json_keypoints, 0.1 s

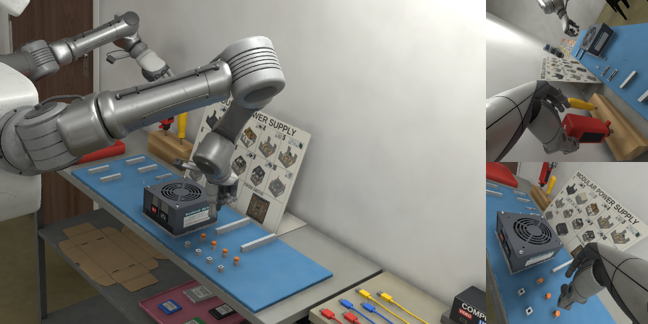R 567 -174 119, 0 1 -100, 88 48 0, 6, tips 17 35 122, 18 67 124, 7 47 81, -11 44 71. L 816 399 224, 47 -9 -88, 2 100 -9, 62, tips 12 -12 134, 25 -90 135, 6 -90 135, -11 -90 131. Base. Camera -435 -1270 922, 64 65 -41, 74 -67 9
{"right": {"points": [567.1, -174.3, 239.3, 555.8, -180.0, 119.3, 578.7, -167.4, 119.4], "thumb": [17.1, 34.9, 121.9], "index": [18.4, 67.3, 123.9], "middle": [7.1, 47.3, 80.5], "ring": [-10.8, 43.6, 71.1]}, "left": {"points": [760.6, 410.0, 329.5, 817.2, 439.8, 220.1, 815.7, 358.6, 227.6], "thumb": [12.2, -12.0, 134.0], "index": [25.0, -89.5, 135.2], "middle": [6.1, -90.0, 135.5], "ring": [-11.2, -90.0, 131.3]}, "base": [0.0, 0.0, 0.000]}

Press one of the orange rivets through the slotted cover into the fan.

{"right": {"points": [566.6, -174.6, 239.6, 555.3, -180.3, 119.5, 578.4, -167.6, 119.6], "thumb": [17.1, 34.8, 121.9], "index": [18.4, 67.1, 123.8], "middle": [7.0, 47.5, 80.1], "ring": [-10.8, 43.5, 70.4]}, "left": {"points": [759.5, 409.7, 358.8, 816.1, 439.3, 249.3, 814.5, 358.2, 256.9], "thumb": [12.2, -11.7, 134.0], "index": [24.9, -89.1, 135.5], "middle": [6.1, -90.1, 135.4], "ring": [-11.2, -89.6, 131.3]}, "base": [0.0, 0.1, 0.000]}
